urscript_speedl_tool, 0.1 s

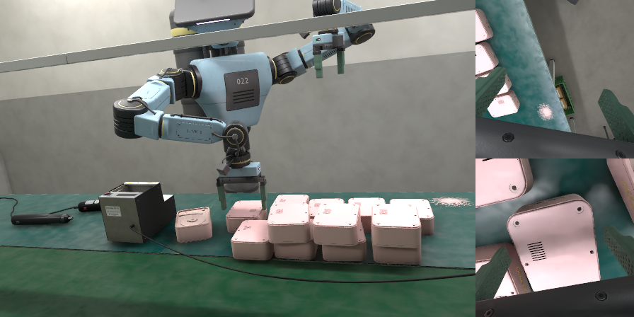R -30 408 1046, 0 100 -2, -96 0 27, 110. L 297 80 1307, 0 100 0, 74 0 67, 110. Camera 475, -3 25 97, 99 11 0

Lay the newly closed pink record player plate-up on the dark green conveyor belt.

speedl(in_tool([-0.036, 0.003, 0.071, -0.02, 0.23, -0.01]), a=5) # right
rq_move(0) # right
speedl(in_tool([0.000, 0.000, 0.000, 0.00, 0.00, 0.00]), a=5) # left
rq_move(0) # left
